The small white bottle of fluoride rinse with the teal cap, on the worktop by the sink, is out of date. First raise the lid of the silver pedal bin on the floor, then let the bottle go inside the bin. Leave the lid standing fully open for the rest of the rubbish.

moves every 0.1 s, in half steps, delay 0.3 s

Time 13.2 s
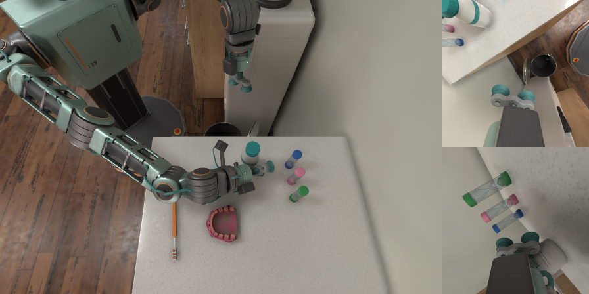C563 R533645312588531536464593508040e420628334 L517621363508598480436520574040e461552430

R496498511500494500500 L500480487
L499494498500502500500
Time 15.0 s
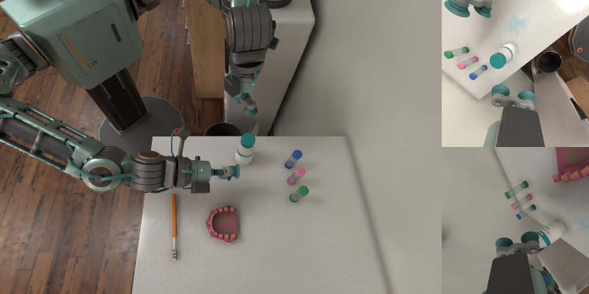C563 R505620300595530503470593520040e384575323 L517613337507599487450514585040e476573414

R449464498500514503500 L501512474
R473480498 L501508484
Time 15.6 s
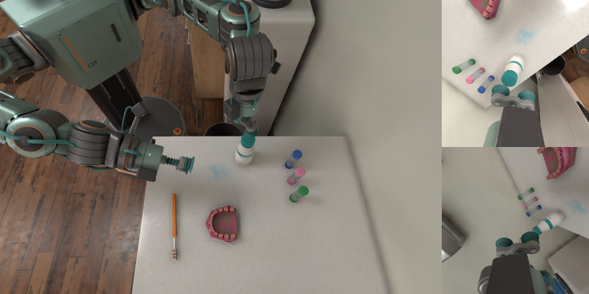C563 R486607300594531487473593525040e368562328 L517617328506599488452514587040e479586407

hold
hold
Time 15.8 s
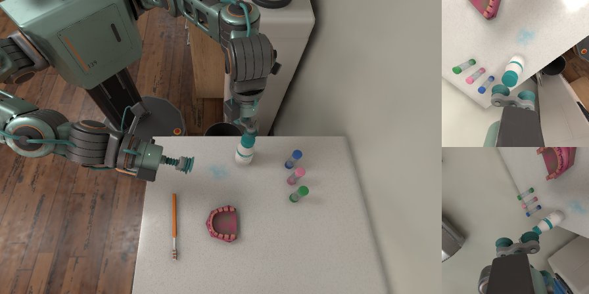C563 R486608300594531487473593525040e368562328 L517617328506599488452514587040e479585407

L501520504507502502460
L500536507511500504500
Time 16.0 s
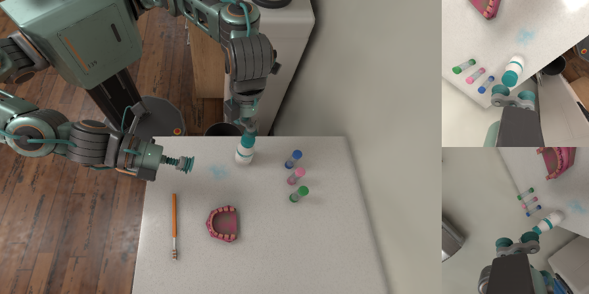C563 R486607300594531487473593525040e368562328 L517617328506599487452514587040e479585407

L501536504509500506500
L501528504508500504500
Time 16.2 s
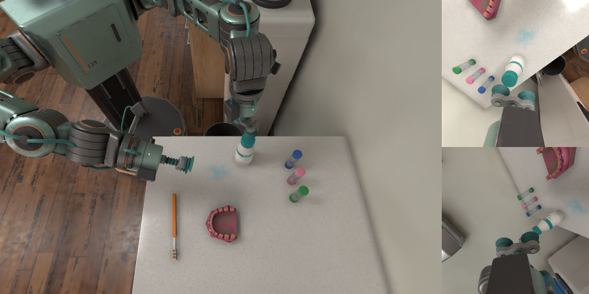C563 R486607300594531487473593525040e368562328 L517617328506599488452514587040e479586406

R500500500 L500522503507500502500
L498518501504500502500
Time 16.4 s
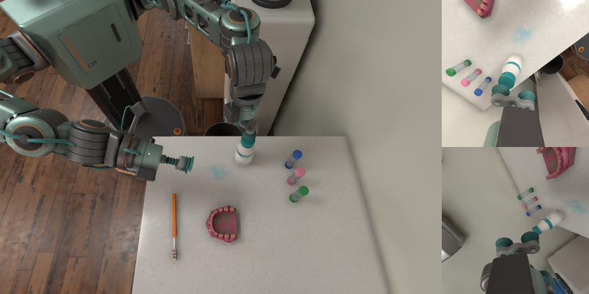C563 R486607300594531487473593525040e368562328 L517621329505600491452510587040e480588406

L498514501504500502500
L500510500
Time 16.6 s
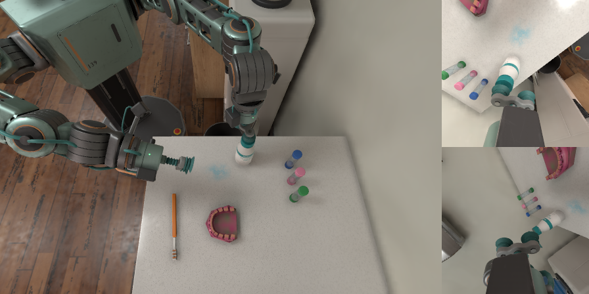C563 R486608300594531487473593525040e368562328 L518624329503600495452506588000e480590405

hold
L500506503
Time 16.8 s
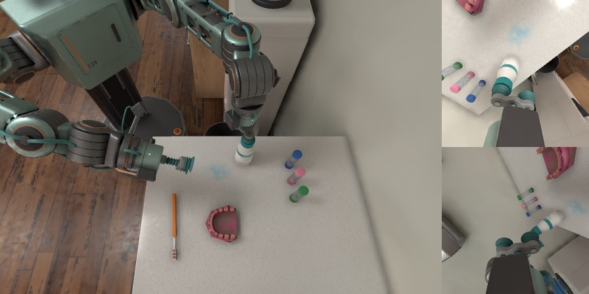C563 R486607300594531487473593525040e368562328 L517626329502600496452504588000e480592404

hold
hold
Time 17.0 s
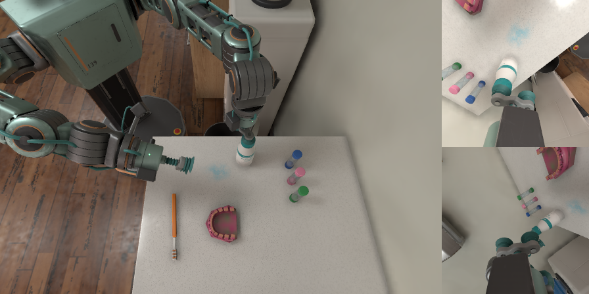C563 R486607300594531487473593525040e368562328 L517627329502600496452504588000e481592404

L497490510
L495476516505498504500
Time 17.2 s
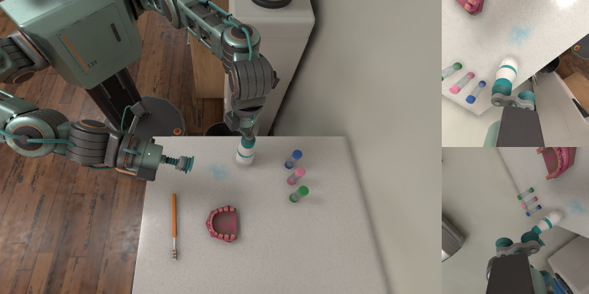C563 R486607300594531487473593525040e368562328 L518627329503600496452505588000e481592404

L492462523
L493458530
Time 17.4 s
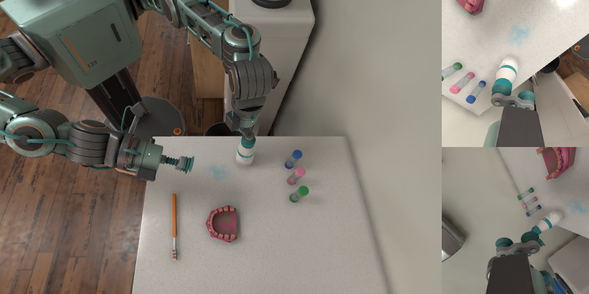C563 R486607300594531487473593525040e368562328 L518627329503600496452505588000e481592404

L494462545507498502500
L493472560507496502500
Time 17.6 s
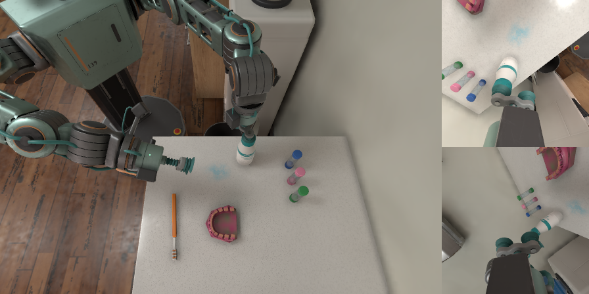C563 R486608299594531487473593525040e368562328 L517624330502600496452505588000e480587407

L492484576505494504500
L491492592505494504500
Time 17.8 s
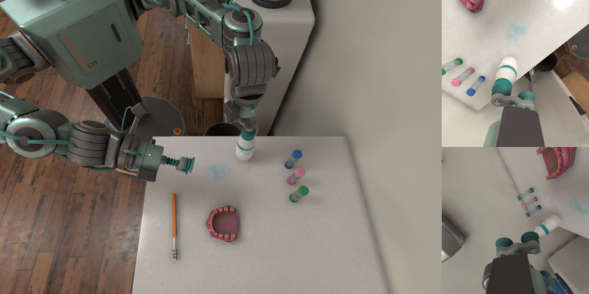C563 R486608299594531487473593525040e368562328 L517620332502600496452505587000e480584408

L491498602505494504500
L491502604505492504500
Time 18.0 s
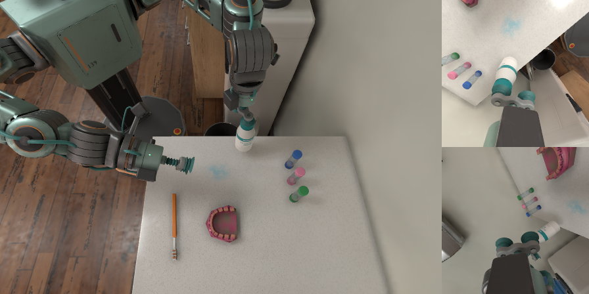C563 R486608299594531487473593525040e368562328 L516617339502600496451504587000e477575413

L490518600507492502500
L488540591507492502500
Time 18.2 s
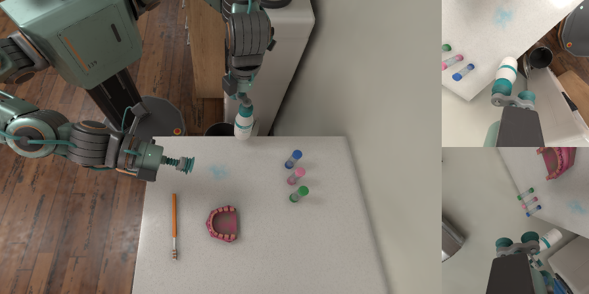C563 R486608300594531487473593525040e368562328 L515616348502600496449505586000e472564420

L488566571505492504500
L487586552505494504500
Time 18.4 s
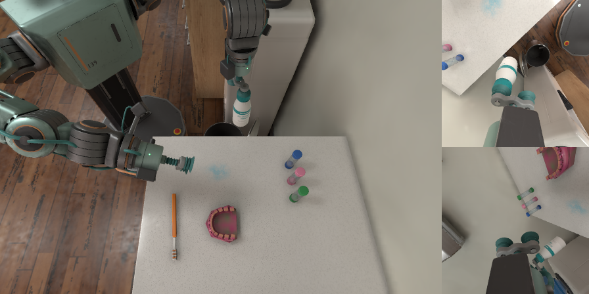C563 R486607300594531487473593525040e368562328 L514617363503600495446505584000e462554428

L488594544507494502500e483510480
L488596544505492504500e501508492
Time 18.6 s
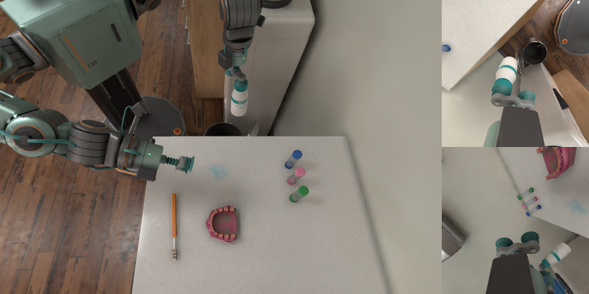C563 R486607300594531487473593525040e368562328 L513621370503600496444505582000e459552429

L486596545505492504500e521504502
L486594545505494504500e535504506
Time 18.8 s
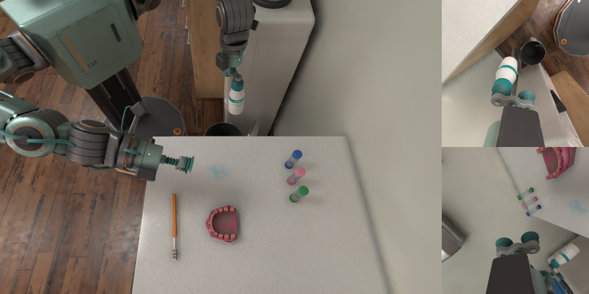C563 R486607300594531487473593525040e368562328 L512630376503600495442506581000e454552427

L487596542505494504500e544510502
L487598540505494504500e545520494
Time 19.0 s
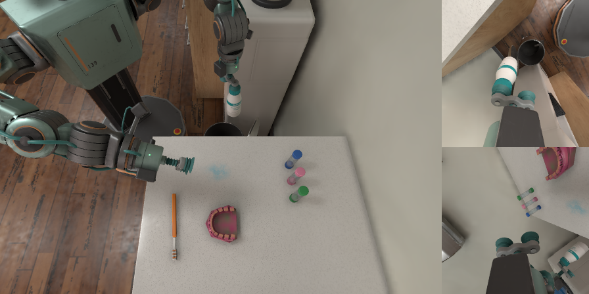C563 R486608299594531487473593525040e368563328 L511641381503600496439505579000e454553426

L486596538505494504500e540528480
L483596538505494504500
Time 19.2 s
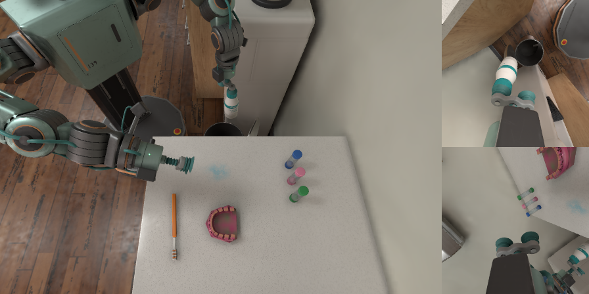C563 R486607300594531487473593525040e368562328 L509652386503600496438506578000e457553427

L483596538505494504500
L486596538505494504500
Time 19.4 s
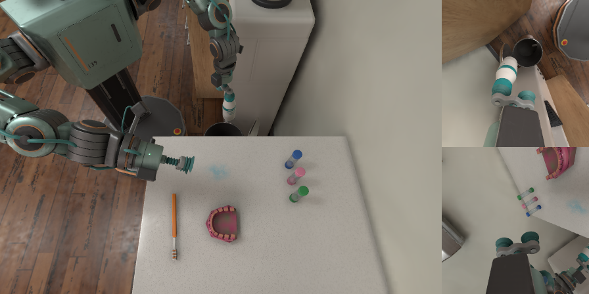C563 R486608300594531487473593525040e368563328 L508666391504600496435505576000e463556425

L486596538504492505500
L486598538504492505500
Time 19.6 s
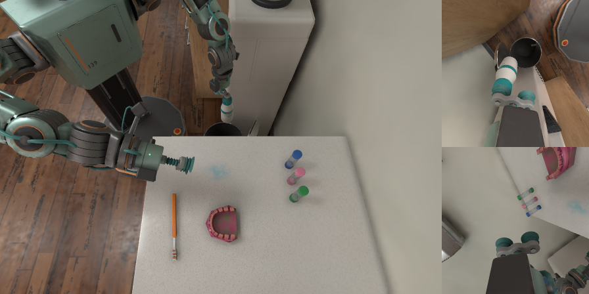C563 R486607300594531487473593525040e368563328 L506677395504600496434505575000e467561421

L486598538505494504500
L484596539505494504500
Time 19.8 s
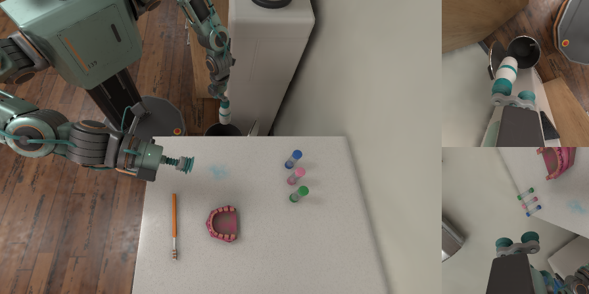C563 R486607300594531487473593525040e368563328 L504688399504600496432505573000e472567418

L484596539504494502500
L486596538502494503500
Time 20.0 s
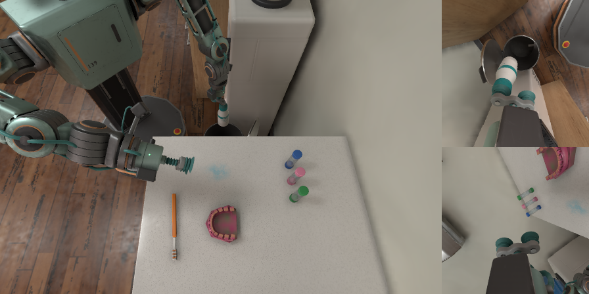C563 R486608300594531487473593525040e368563328 L503699404504600496430505571000e477574414

L486598535504494505500
L488600531505494504500
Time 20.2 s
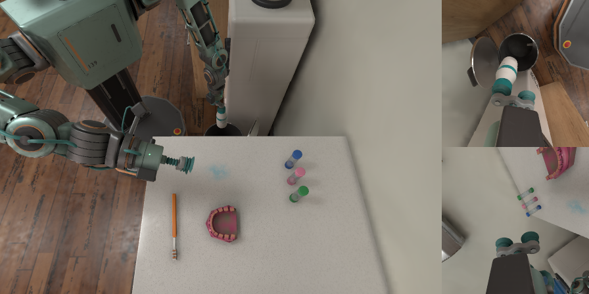C563 R486608300594531487473593525040e368563328 L501710408504600497428505569000e482583410

L493600520
L499602508504498505500
